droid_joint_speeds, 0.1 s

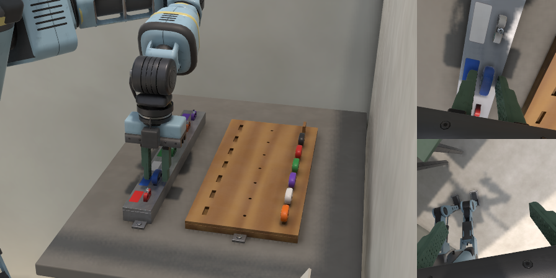R joints 28 127 27 123 -45 89 -138, 331 -320 332, 0 0 -100, 0 -100 0, 110. L joints -42 112 56 128 -93 74 2, 390 316 50, 0 0 -100, 83 55 0, 26. Torso joints 399. Base. Camera 1327 -462 720, -64 63 -44, 70 72 1

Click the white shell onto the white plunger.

[0.01, -0.01, 0.00, 0.00, 0.00, 0.00, 0.00, 0.00, 0.20, -0.04, 0.06, 0.05, 0.19, 0.17, -0.03, 0.76, 0.000, 0.000, 0.000, 0.00]
